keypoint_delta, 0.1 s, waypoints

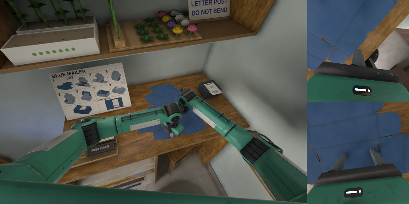R 169 728 540, -6 96 26, 97 0 23, 79. L 109 706 361, 11 99 -3, 68 -10 -73, 0. Base. Camera 745, 0 76 65, 100 0 0

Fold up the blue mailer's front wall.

R501513500495501496503501499 L515505482477502497482500511 B500500500
